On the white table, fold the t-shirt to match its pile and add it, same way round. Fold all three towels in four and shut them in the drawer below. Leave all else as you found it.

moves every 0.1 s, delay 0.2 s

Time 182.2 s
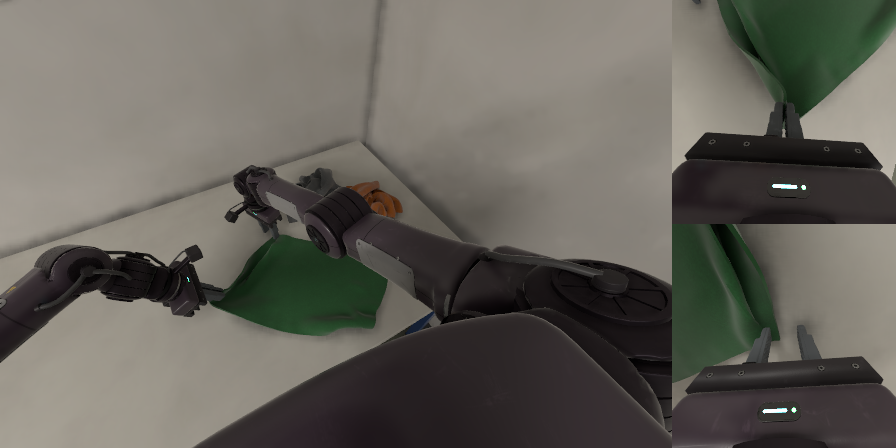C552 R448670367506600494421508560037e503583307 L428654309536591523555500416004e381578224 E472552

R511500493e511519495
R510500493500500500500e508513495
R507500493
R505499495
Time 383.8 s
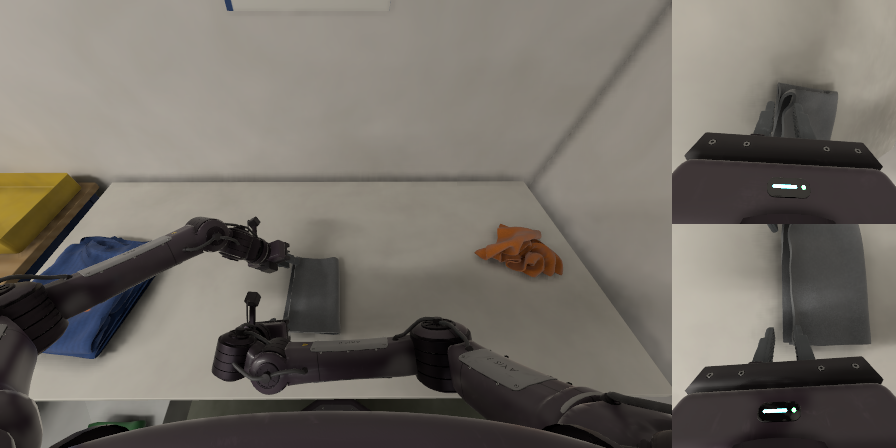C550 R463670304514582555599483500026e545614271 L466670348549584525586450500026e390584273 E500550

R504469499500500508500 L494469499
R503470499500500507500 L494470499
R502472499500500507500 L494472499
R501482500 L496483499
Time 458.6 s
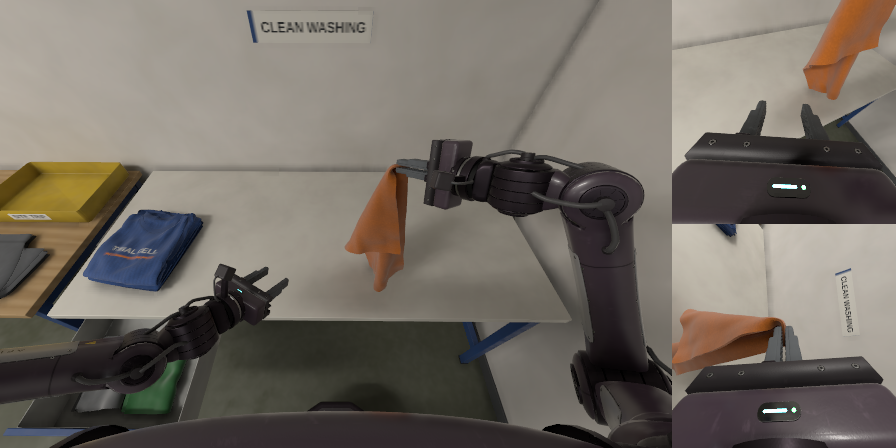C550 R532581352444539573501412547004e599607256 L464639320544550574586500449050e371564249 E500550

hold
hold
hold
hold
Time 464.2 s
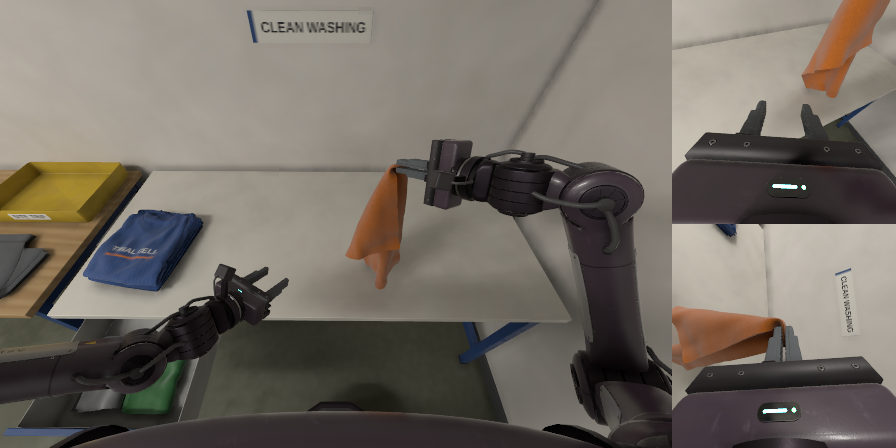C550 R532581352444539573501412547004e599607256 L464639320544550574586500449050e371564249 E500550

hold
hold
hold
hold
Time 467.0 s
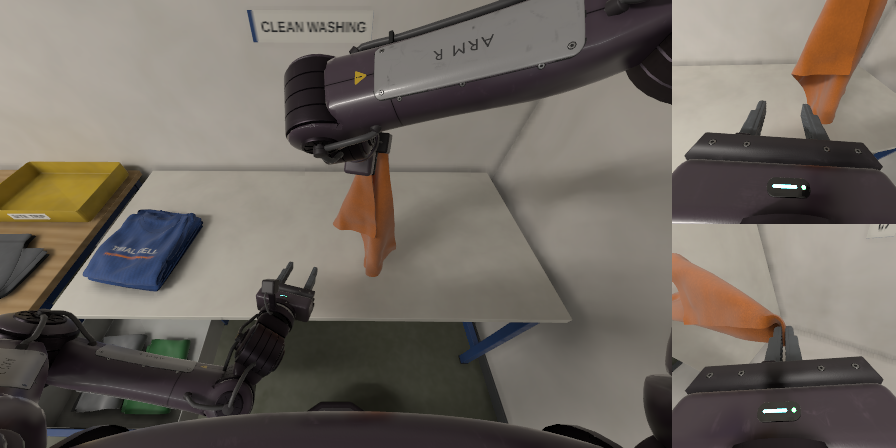C550 R521577364540555574511418556004e553505288 L481636325522532592597500476050e395596267 E500550

R501499499500501500500
hold
R502500498
hold
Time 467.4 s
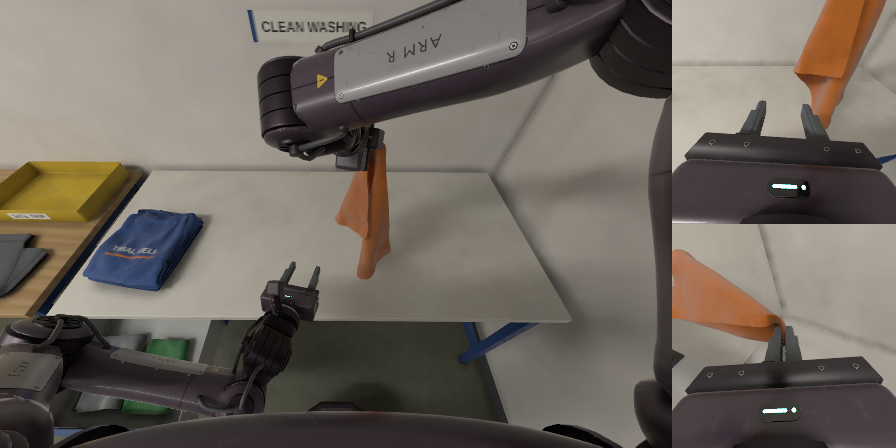C550 R520576364543555572512418556004e548504287 L481636325521531593598500478050e396598267 E500550

hold
hold
L501499498
hold
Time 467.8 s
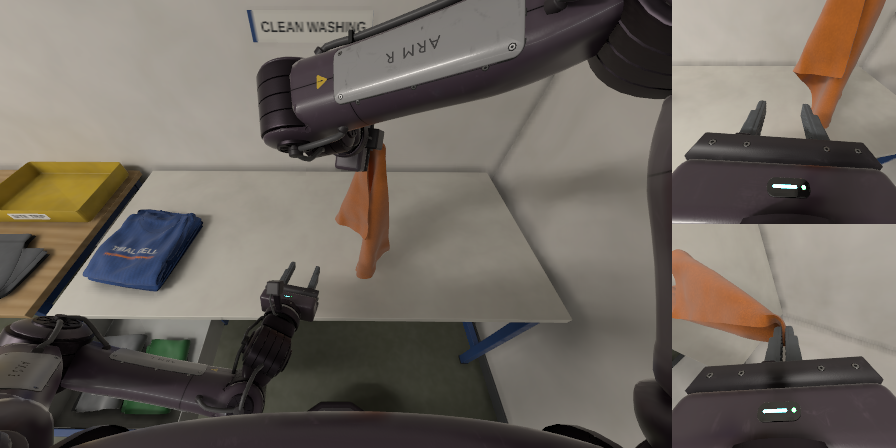C550 R520576364543555572512418556004e549504287 L481636325521531593598500478050e396598267 E500550

hold
hold
hold
hold
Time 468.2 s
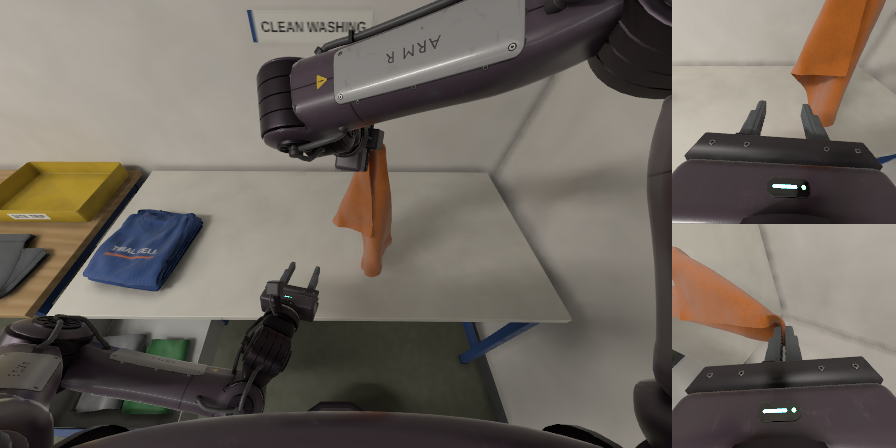C550 R520576364543555572512418556004e548504287 L481636325521531593598500478050e396598267 E500550

hold
hold
hold
hold
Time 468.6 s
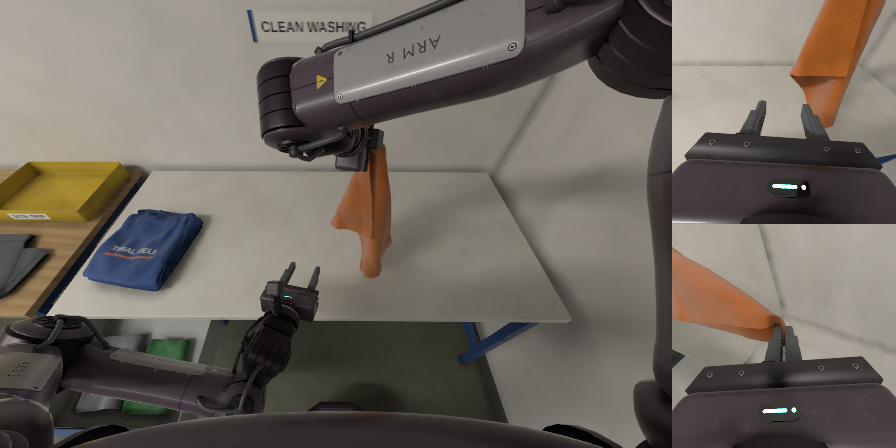C550 R520576364543555572512418556004e549504287 L481636325521531593598500478050e396598267 E500550

hold
hold
hold
hold
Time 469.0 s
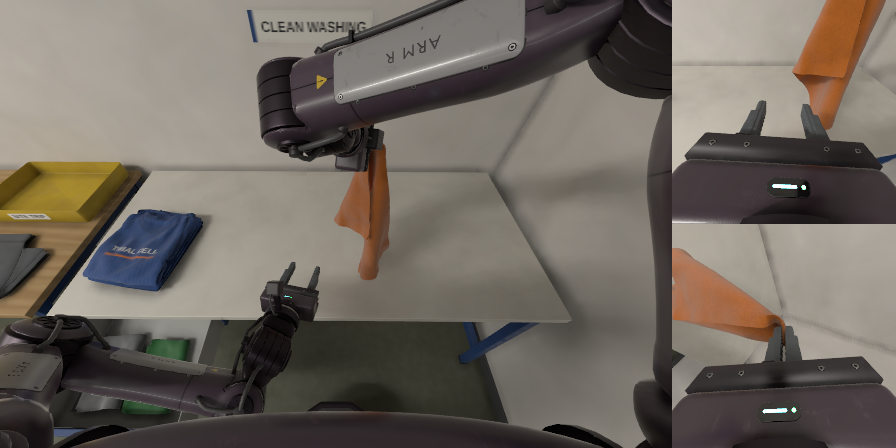C550 R520576364543555572512418556004e549504287 L481636325521531593598500478050e396598267 E500550

hold
hold
hold
hold
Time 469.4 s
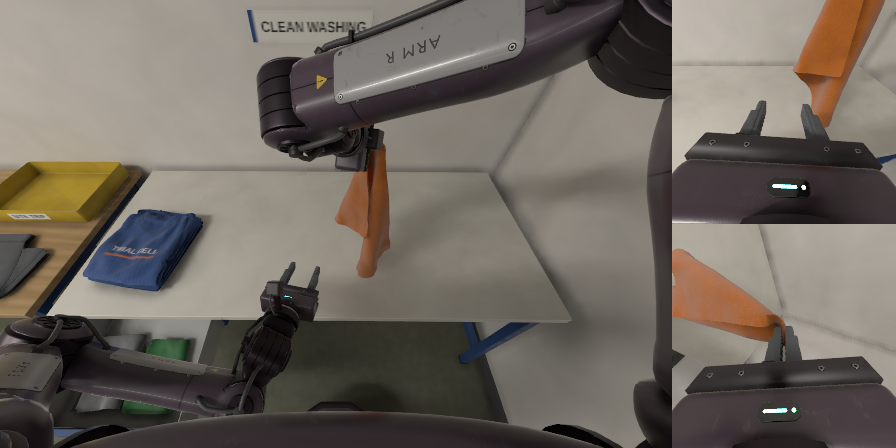C550 R520576364543555572512418556004e549504287 L481636325521531593598500478050e396598267 E500550

hold
hold
hold
hold
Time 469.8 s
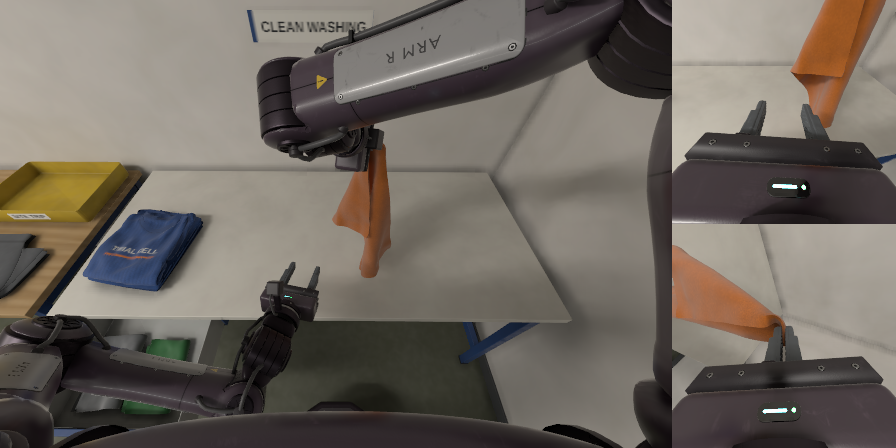C550 R520576364543555572512418556004e549504287 L481636325521531593598500478050e396598267 E500550

hold
hold
hold
hold
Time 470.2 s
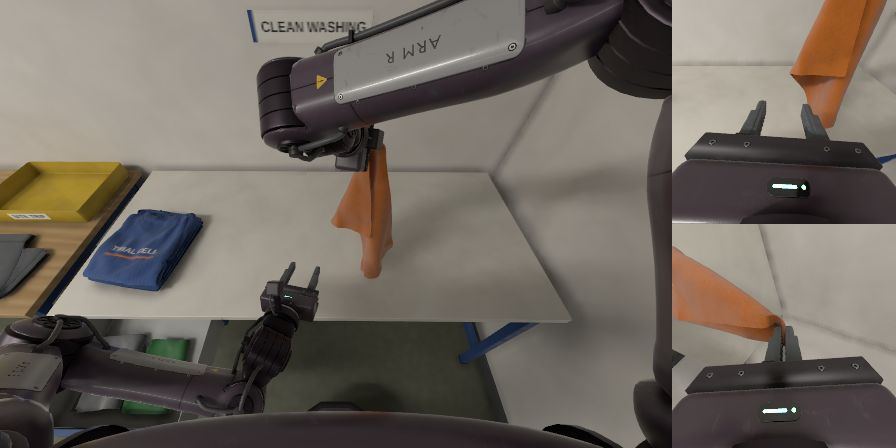C550 R520576364543555572512418556004e549504287 L481636325521531593598500478050e396598267 E500550

hold
hold
hold
hold
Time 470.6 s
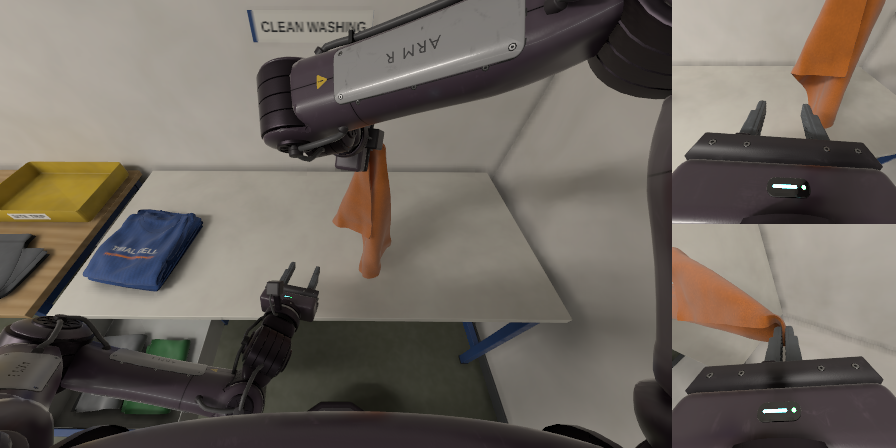C550 R520576364543555572512418556004e549504287 L481636325521531593598500478050e396598267 E500550

hold
hold
hold
hold
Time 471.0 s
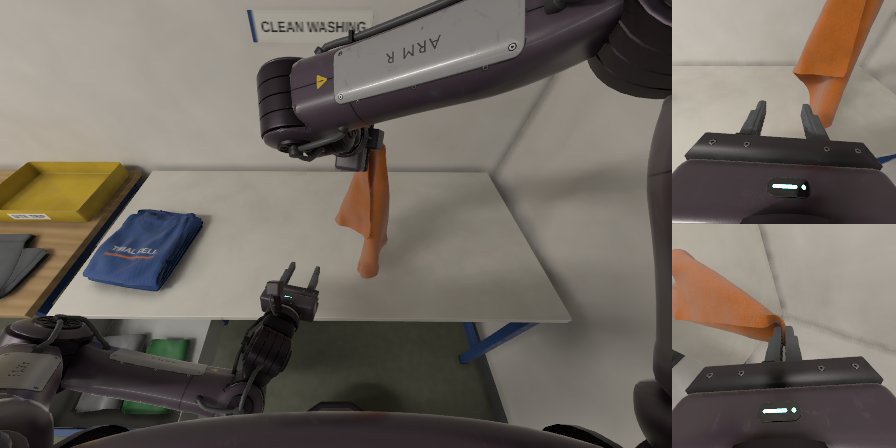C550 R520576364543555572512418556004e549504287 L481636325521531593598500478050e396598267 E500550

hold
hold
hold
hold
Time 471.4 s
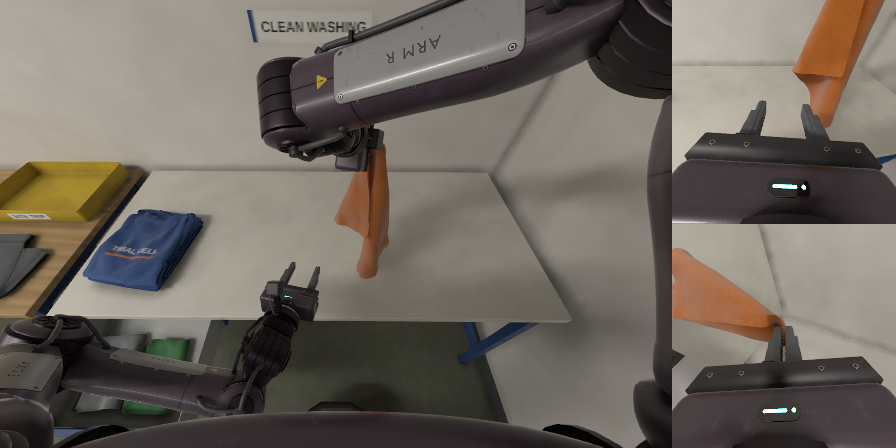C550 R520576364543555572512418556004e549504287 L481636325521531593598500478050e396598267 E500550

hold
hold
hold
hold
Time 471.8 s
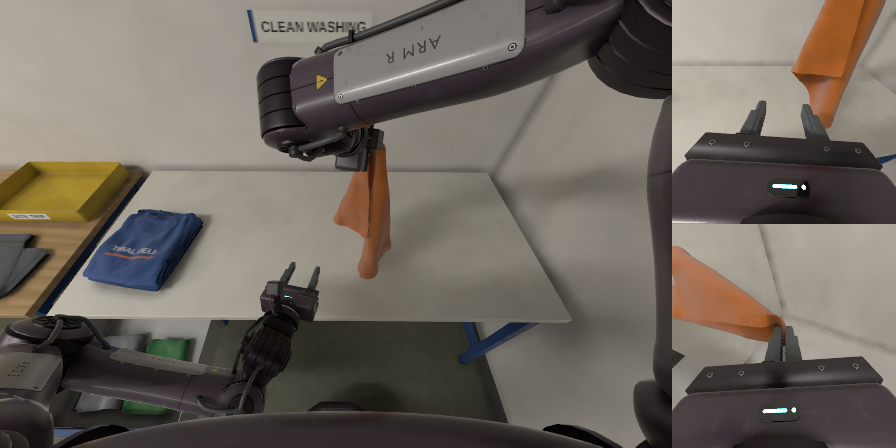C550 R520576364543555572512418556004e549504287 L481636325521531593598500478050e396598267 E500550

hold
hold
hold
hold
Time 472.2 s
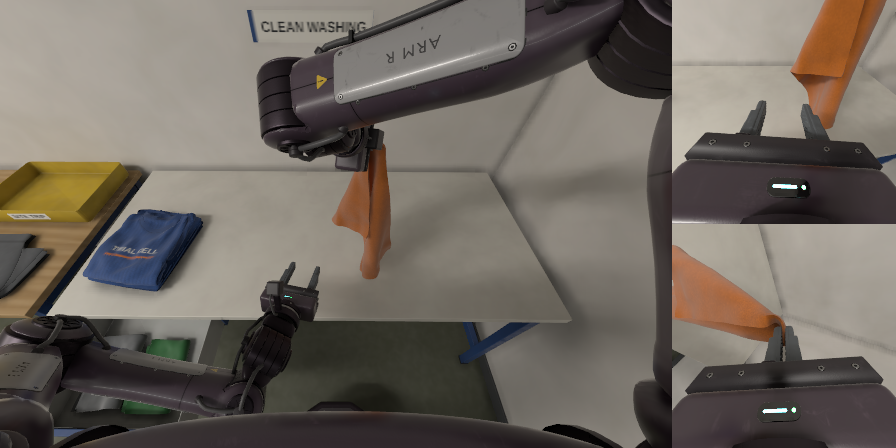C550 R520576364543555572512418556004e549504287 L481636325521531593598500478050e396598267 E500550

hold
hold
hold
hold
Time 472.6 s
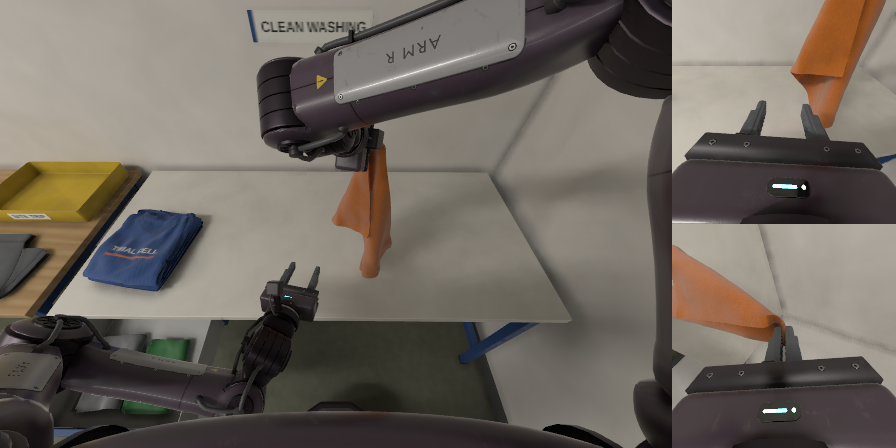C550 R520576364543555572512418556004e549504287 L481636325521531593598500478050e396598267 E500550

hold
hold
hold
hold
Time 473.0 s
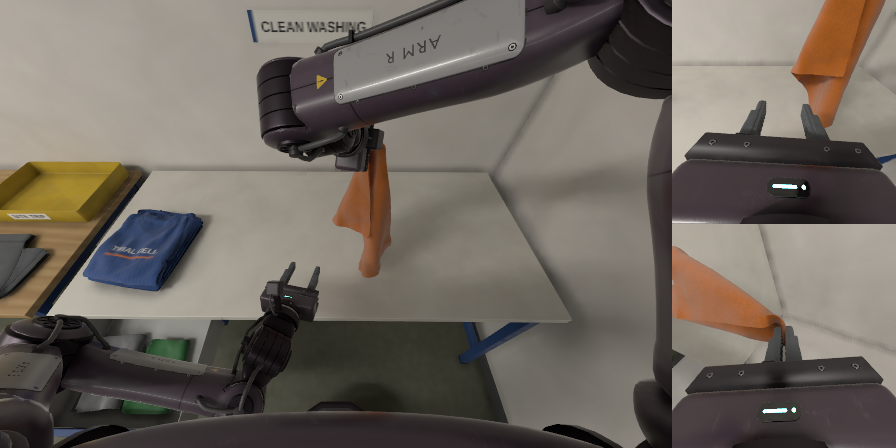C550 R520576364543555572512418556004e549504287 L481636325521531593598500478050e396598267 E500550

hold
hold
hold
hold
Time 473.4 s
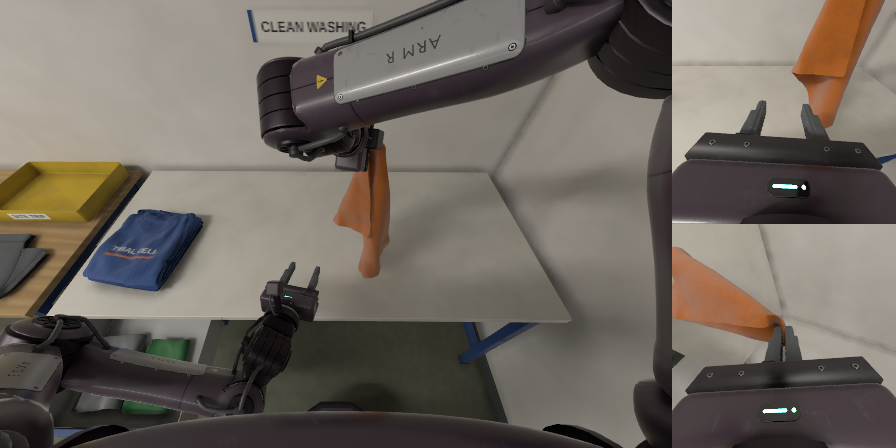C550 R520576364543555572512418556004e549504287 L481636325521531593598500478050e396598267 E500550

hold
hold
hold
hold
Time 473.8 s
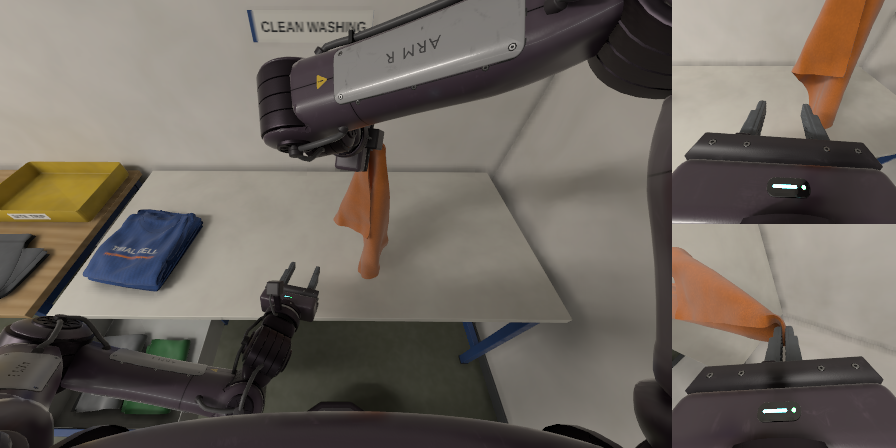C550 R520576364543555572512418556004e549504287 L481636325521531593598500478050e396598267 E500550

hold
hold
hold
hold
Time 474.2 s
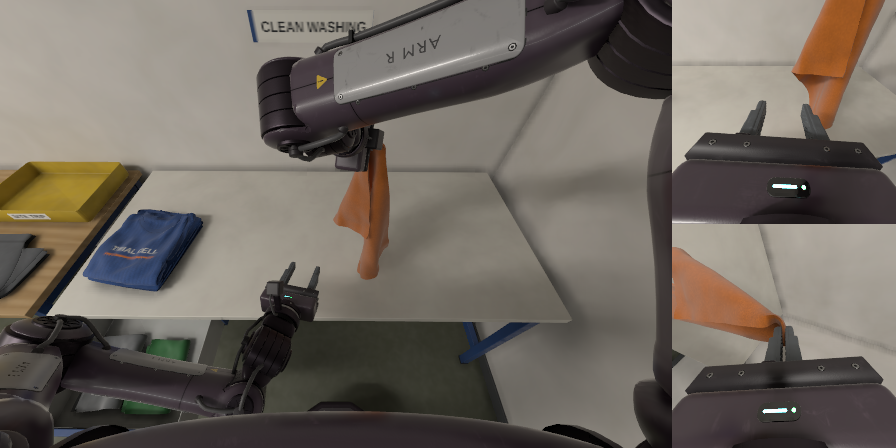C550 R520576364543555572512418556004e549504287 L481636325521531593598500478050e396598267 E500550

hold
hold
hold
hold
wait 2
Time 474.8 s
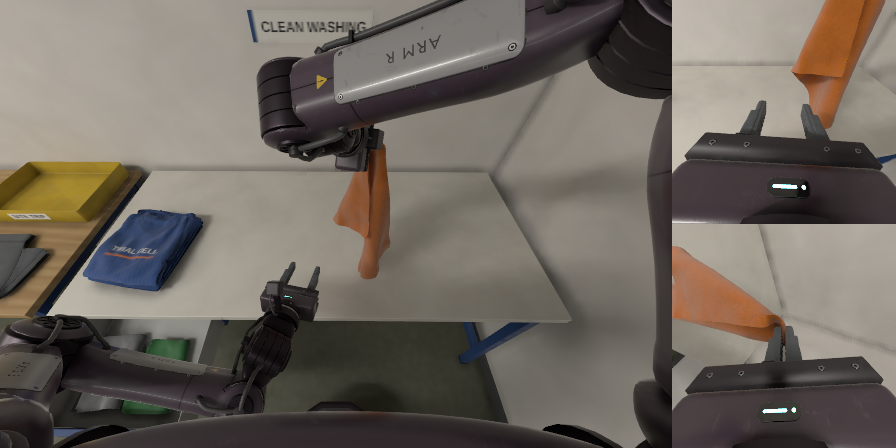C550 R520576364543555572512418556004e549504287 L481636325521531593598500478050e396598267 E500550

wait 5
R501499499 L502499499500500500480
R498499500e494500499 L507499503500498500500e508509498
R494500500e489499497 L512498507500495500500e517519496
R493499500e487499497 L514497508500494500500e522522495
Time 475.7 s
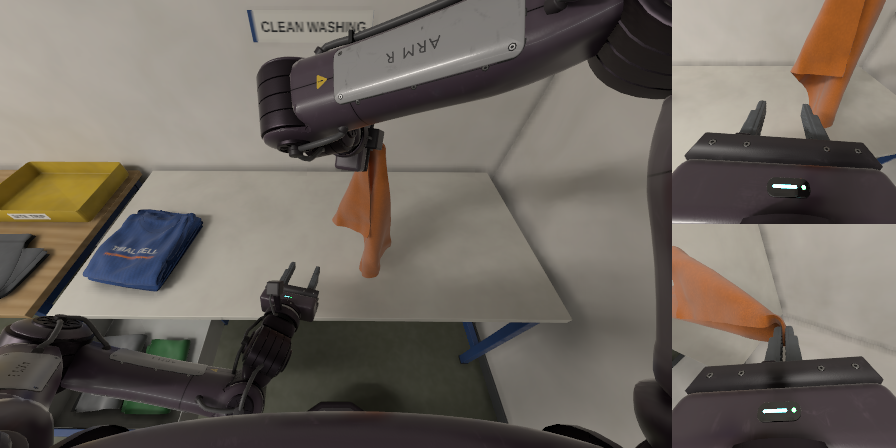C550 R520576364543555572512418556004e548504287 L482636325520531593598500479050e397600266 E500550

R493499501e488499497 L514497508501494500500e523521494
R492499501e488500497 L514498508501494500500e525521493
R492499501e488501497 L514498508500494500500e526520492
R492499501e488501497 L513497508500494500500e527519492
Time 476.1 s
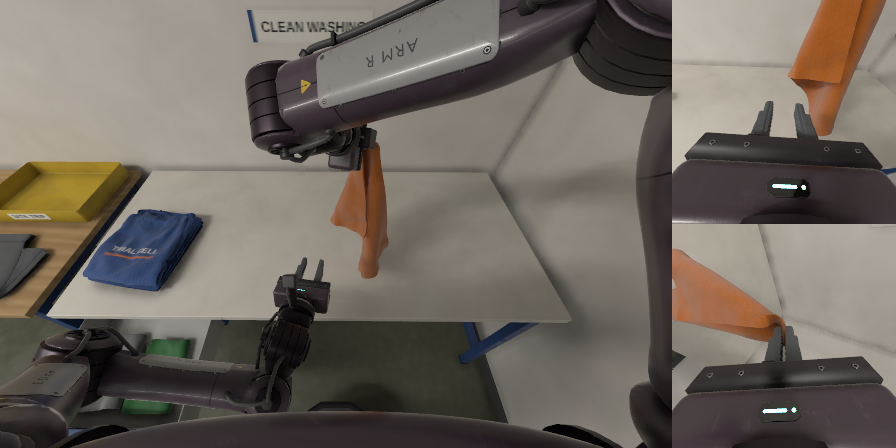C550 R516576365543555572512418556004e542503285 L487636329512530594599500487030e408610263 E500550

R493499501e488501497 L513497509501494500500e528518491
R493499501e490502499 L514498509501494500500e530517489
R492499501e491504501 L514497508500494500500e531515488
R492499501 L514497508500494501500e532513489
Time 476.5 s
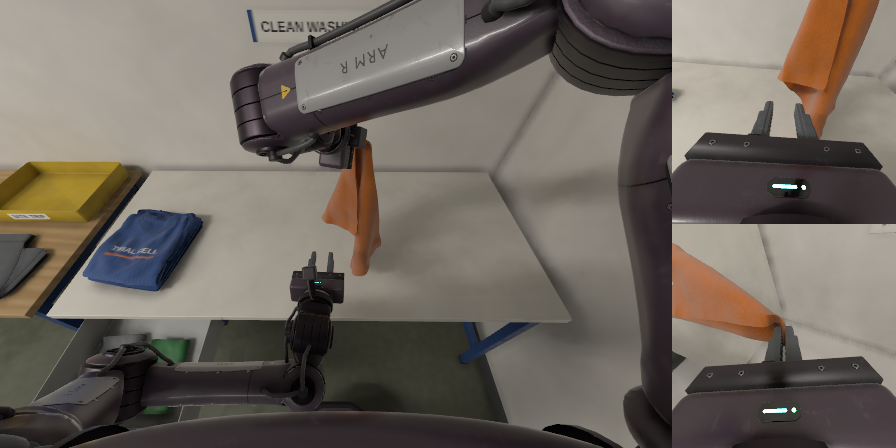C550 R512576367543555572512418556004e537503283 L493635334503530595600500497030e420618258 E500550

R493499501 L513498508501494501500e532511490
R492499501 L513498508501494500500e532509491
R492500501e496509505 L513497508500494500500e533506493
R492499501e497510507 L513497507500494500500e533504494
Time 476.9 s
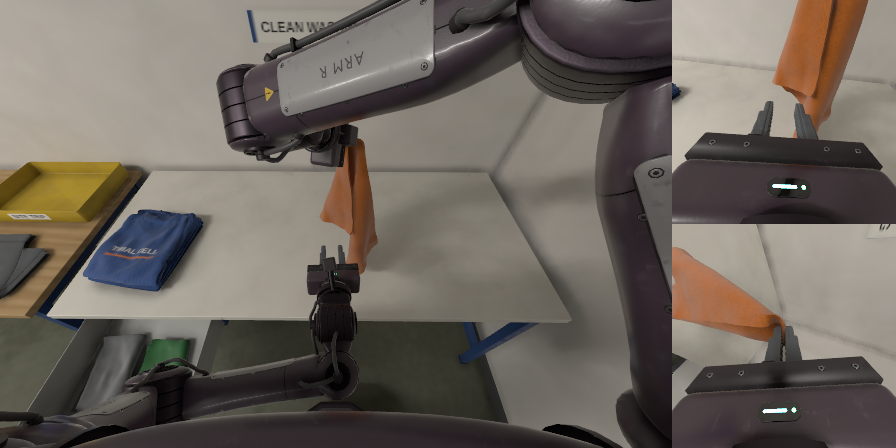C550 R507576368543555572512418556004e533505284 L499634339493529595600500507030e434623253 E500550

R493499501e496509506 L514498507500494500500e533502495
R492500501e495509505 L514498508501494500500e533500496
R492499500e496509505 L512497507501495500500e530498497
L507498503500497500500
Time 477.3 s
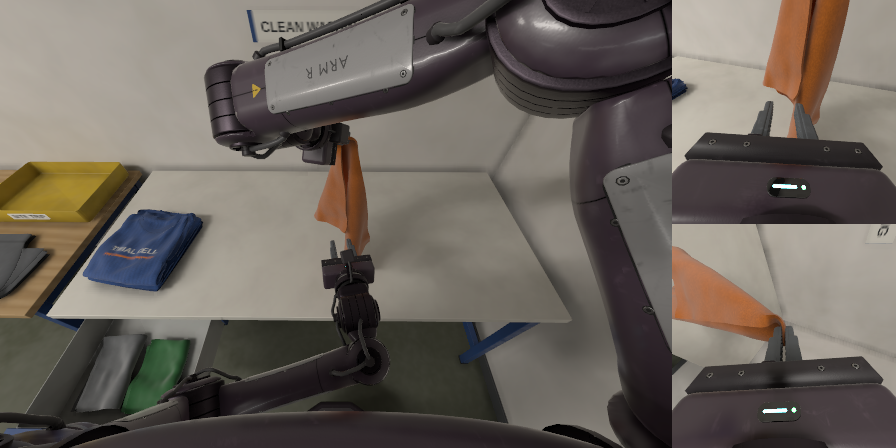C550 R504576369543555572512418556004e532509286 L504634342485529594599500515030e449624251 E500550

R499499499 L503499500
L500499499
hold
hold
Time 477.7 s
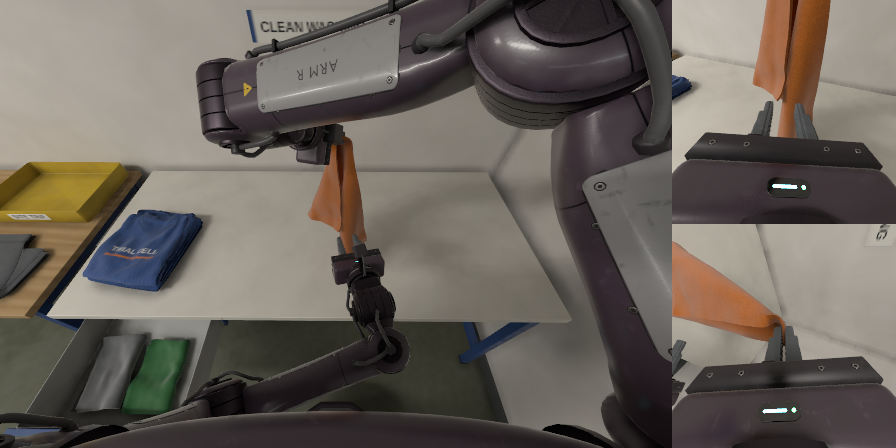C550 R502576369543555572512418556004e531510286 L507633344481529594598500519030e454624250 E500550

R500499498
hold
R500499497
hold
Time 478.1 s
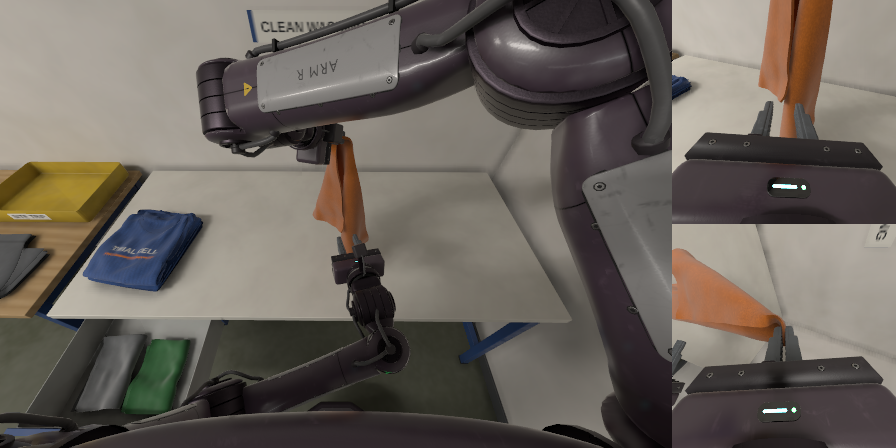C550 R502576369543555572512418556004e531510286 L507633344482529594598500519030e454624250 E500550

R500499498
hold
hold
hold
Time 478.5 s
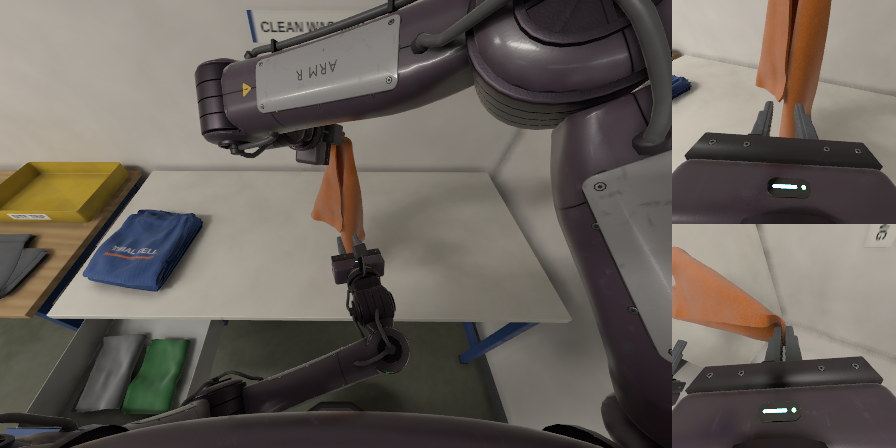C550 R502576369543555572512418556004e531510286 L507633344482529594598500519030e454624250 E500550

hold
hold
hold
hold
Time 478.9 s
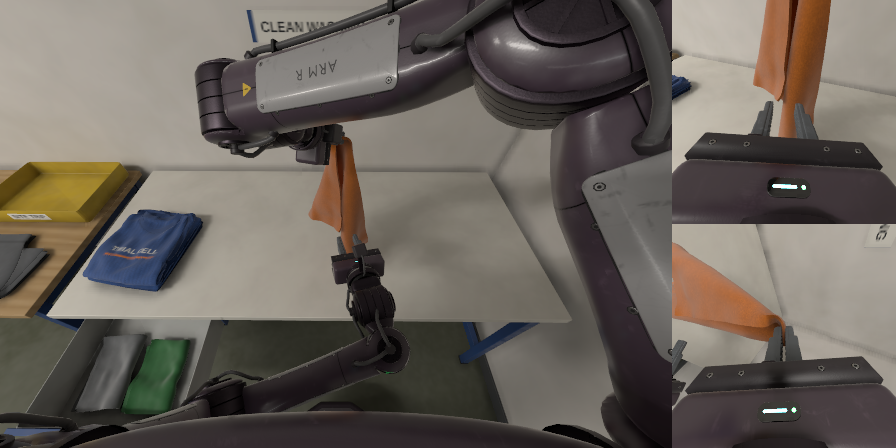C550 R502576369543555572512418556004e531510286 L507633344482529594598500519030e454624250 E500550

hold
hold
hold
hold
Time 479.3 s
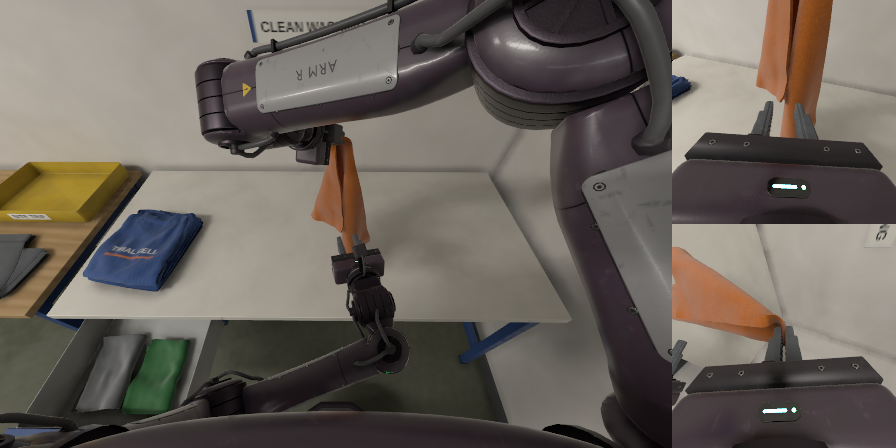C550 R502576369543555572512418556004e531510286 L507633344482529594598500519030e454624250 E500550

hold
hold
hold
hold
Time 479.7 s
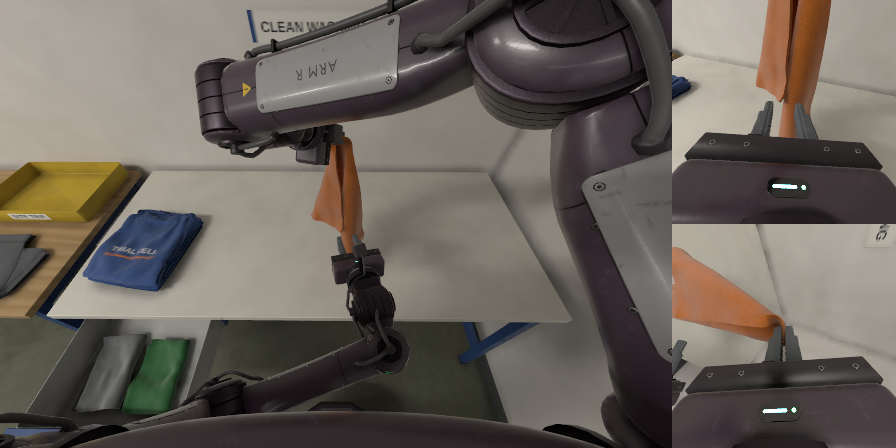C550 R502576369543555572512418556004e531510286 L507633344482529594598500519030e454624250 E500550

hold
hold
hold
hold
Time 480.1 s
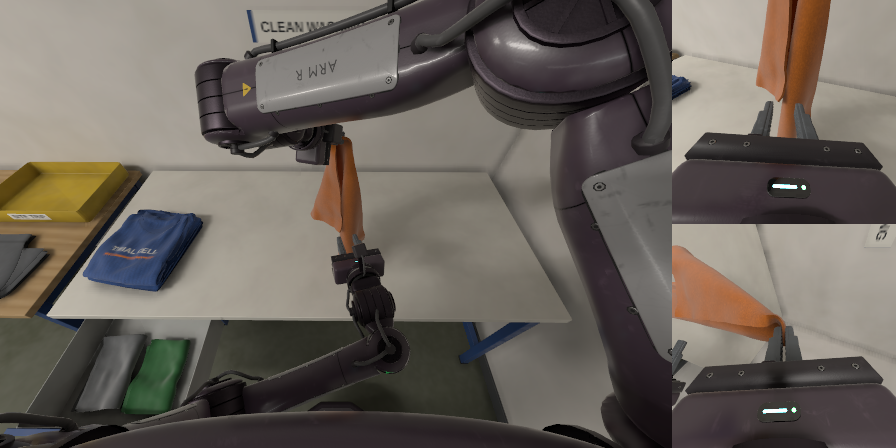C550 R502576369543555572512418556004e531510286 L507633344482529594598500519030e454624250 E500550

hold
hold
hold
hold
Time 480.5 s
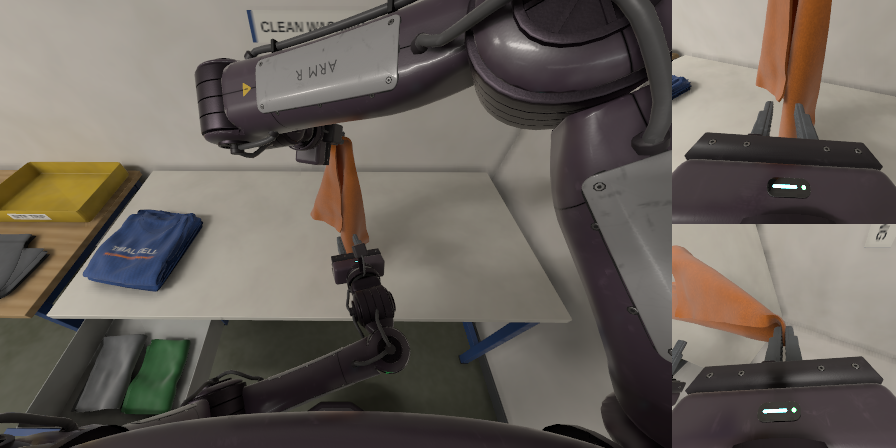C550 R502576369543555572512418556004e531510286 L507633344482529594598500519030e454624250 E500550

hold
hold
hold
hold
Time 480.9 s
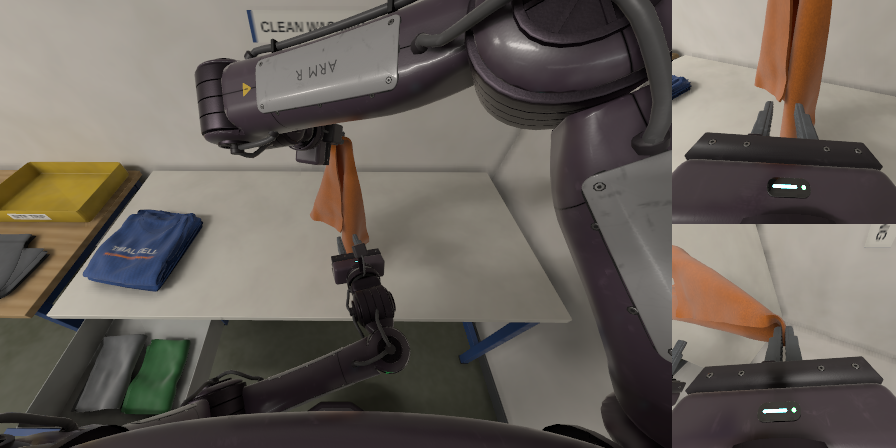C550 R502576369543555572512418556004e531510286 L507633344482529594598500519030e454624250 E500550

hold
hold
hold
hold
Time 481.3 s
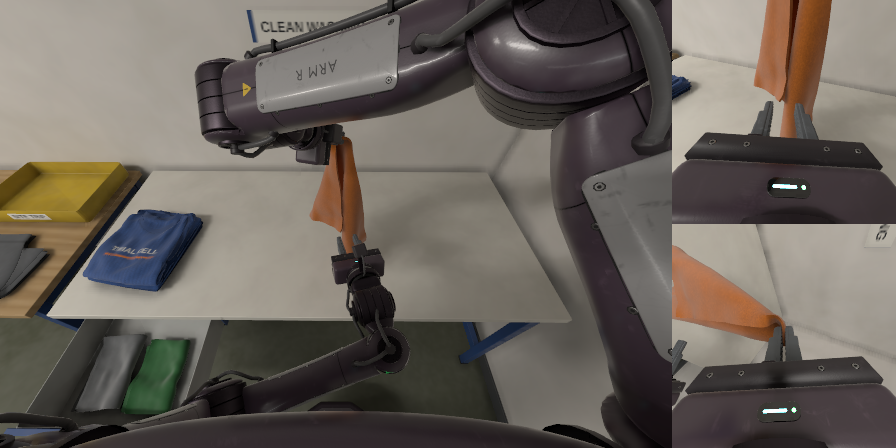C550 R502576369543555572512418556004e531510286 L507633344482529594598500519030e454624250 E500550

hold
hold
hold
hold
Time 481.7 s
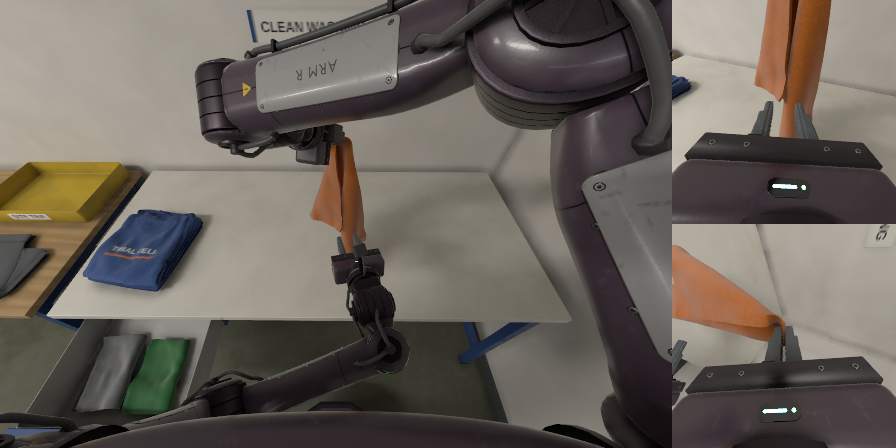C550 R502576369543555572512418556004e531510286 L507633344482529594598500519030e454624250 E500550

hold
hold
hold
L495506502e499502495
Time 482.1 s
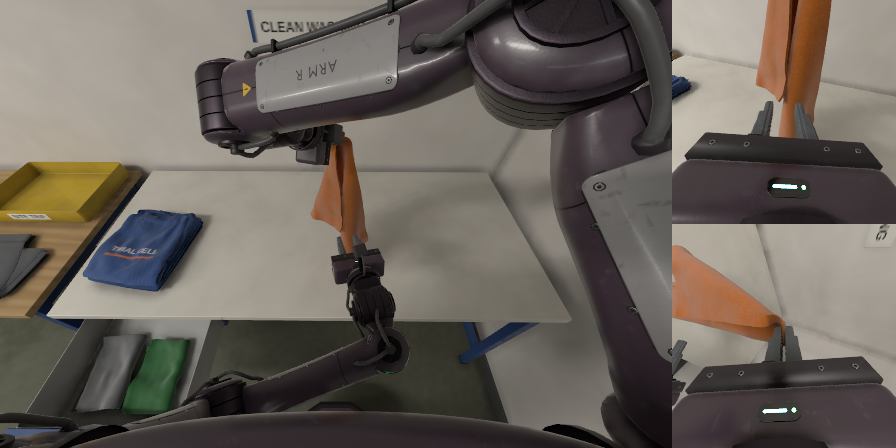C550 R502576369543555572512418556004e531510286 L507633344482529594598500519030e454624250 E500550

L490513505e497504489
L488515505e496504487
L489515504e497503487
L489515504e498502487
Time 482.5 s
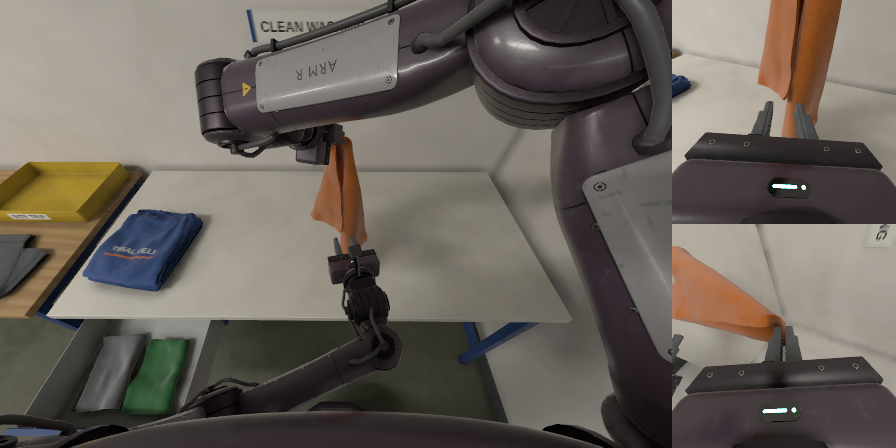C550 R502576369543555572512418556004e531510286 L503638346481529594598500519030e452625246 E500550

L489514506e499502490
L492510510e500500498
L495506513e500499506
L496503515
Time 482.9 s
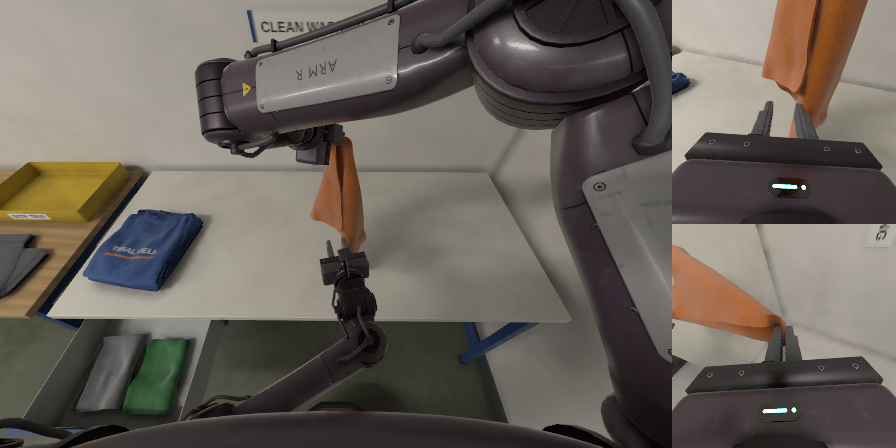C550 R502576369543555572512418556004e531510287 L499644350481529594598500519030e452626242 E500550

L496503515
L496502515
L497502514
L501501509
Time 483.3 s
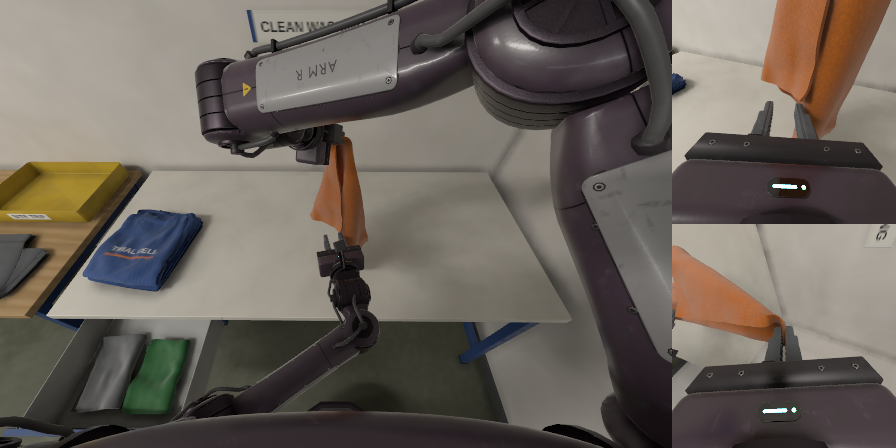C550 R502576369543555572512418556004e531510286 L497646357481529594598500519030e452625245 E500550

L506499504
L508499501
L508498500
L505494500
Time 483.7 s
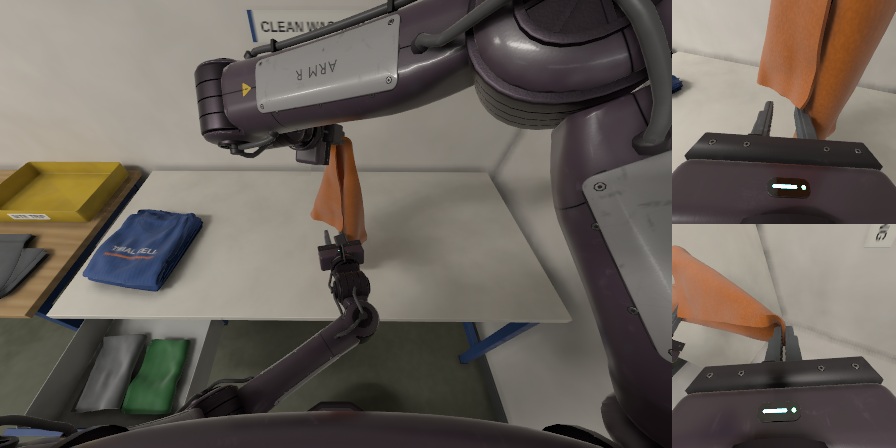C550 R502576369543555572512418556004e531510286 L499646360482529594598500519030e454624247 E500550

L502489499
L500487499
L500487499
L500487499
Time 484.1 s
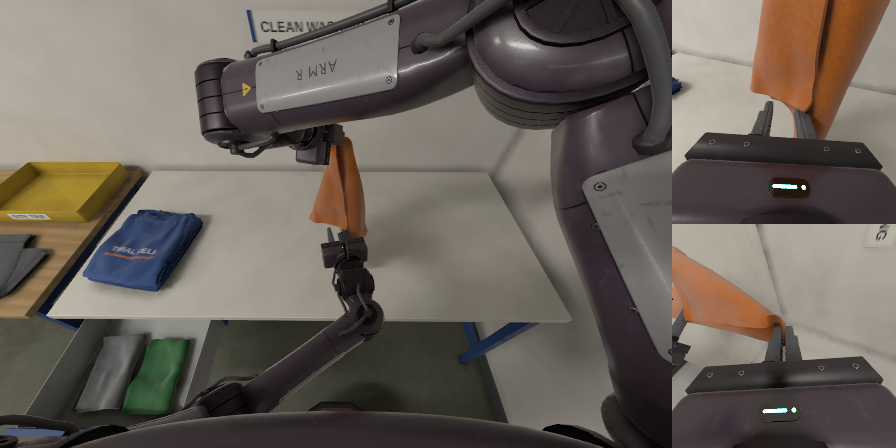C550 R502576369543555572512418556004e531510286 L500642360482529594598500519030e455624248 E500550

L500488499
L500492499
hold
hold
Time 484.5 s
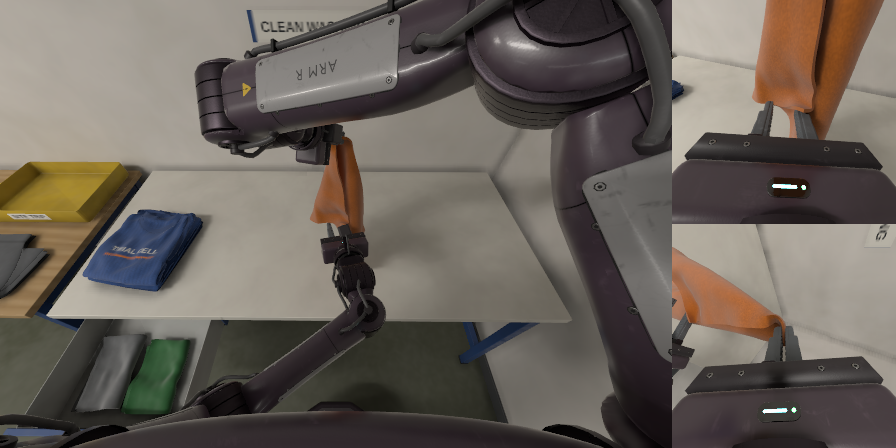C550 R502576369543555572512418556004e531510286 L500638360482529594598500519030e455624248 E500550

hold
hold
hold
hold
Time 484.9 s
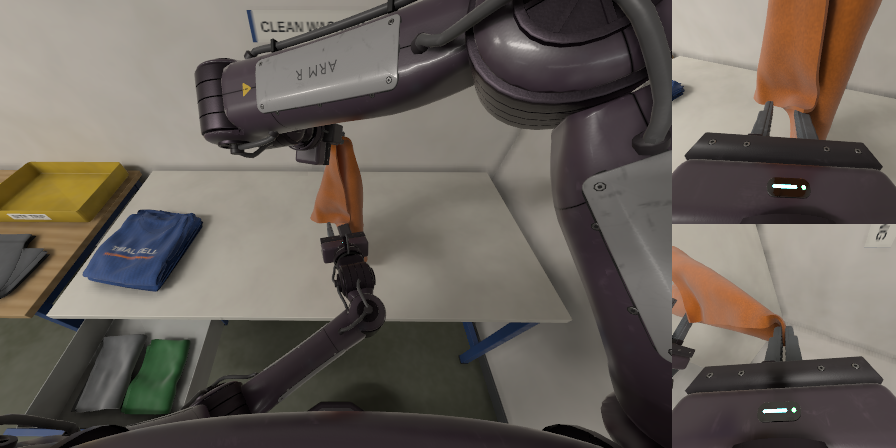C550 R502576369543555572512418556004e531510286 L500638360482529594598500519030e455624248 E500550

hold
hold
hold
hold
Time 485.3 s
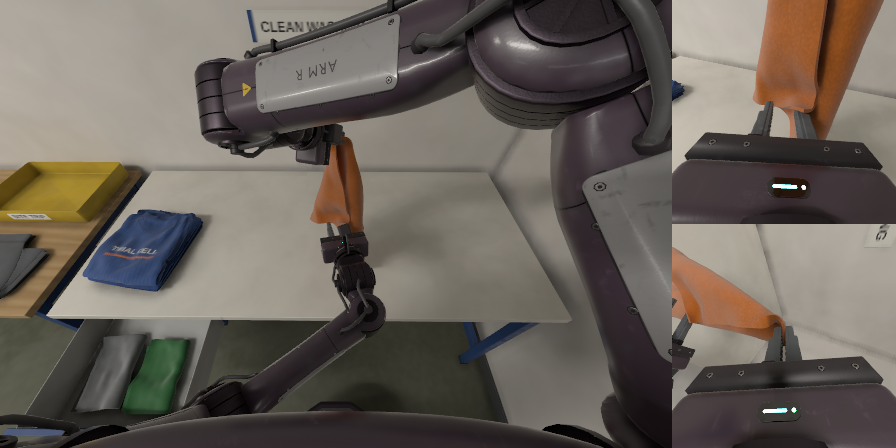C550 R502576369543555572512418556004e531510286 L500638360482529594598500519030e455624248 E500550

hold
hold
hold
hold
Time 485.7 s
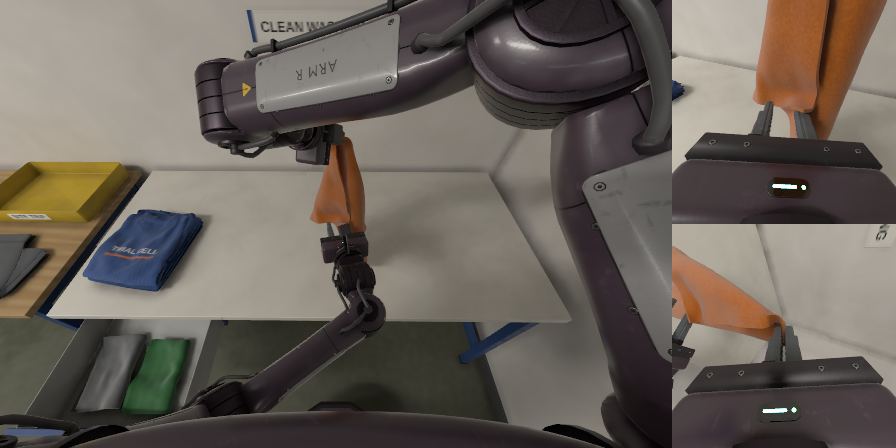C550 R502576369543555572512418556004e531510286 L500638360482529594598500519030e455624248 E500550

hold
hold
hold
hold
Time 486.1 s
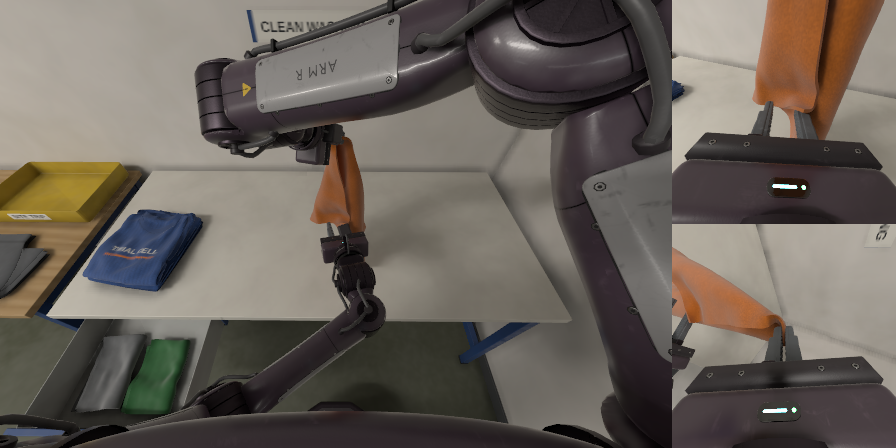C550 R502576369543555572512418556004e531510286 L500638360482529594598500519030e455624248 E500550

hold
hold
hold
hold
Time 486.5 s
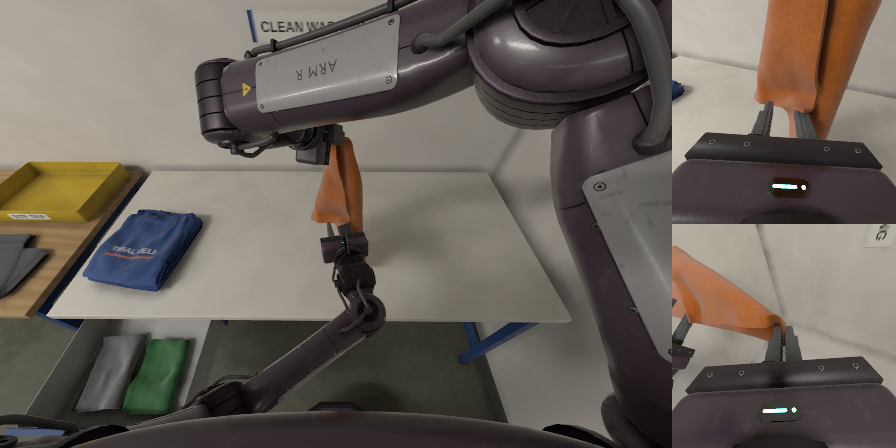C550 R502576369543555572512418556004e531510286 L500638360482529594598500519030e455624248 E500550

hold
hold
hold
hold
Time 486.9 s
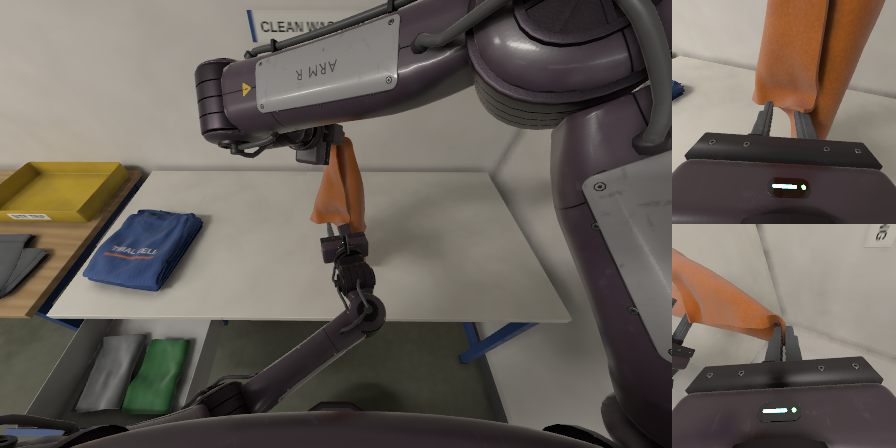C550 R502576369543555572512418556004e531510286 L500638360482529594598500519030e455624248 E500550

hold
hold
hold
hold
